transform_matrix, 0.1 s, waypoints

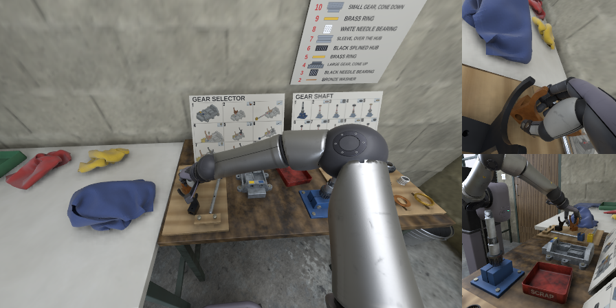R 485 118 54, 6 6 -100, 66 74 9, 24, tips 12 21 105, 18 58 105, 3 57 105, -10 59 102. Base. Camera 135 -7 518, 74 -6 -66, -7 -100 0
matrix: -0.748 0.661 0.063 0.485 0.664 0.745 0.064 0.118 -0.004 0.089 -0.996 0.054; gripper: 0.024; thumb: 0.012 0.021 0.105; index: 0.018 0.058 0.105; middle: 0.003 0.057 0.105; ring: -0.010 0.059 0.102
base: 0.000 0.000 0.000

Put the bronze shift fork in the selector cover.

matrix: -0.754 0.653 0.063 0.484 0.656 0.752 0.055 0.119 -0.012 0.083 -0.996 0.054; thumb: 0.013 0.024 0.105; index: 0.018 0.056 0.105; middle: 0.003 0.055 0.105; ring: -0.010 0.058 0.102
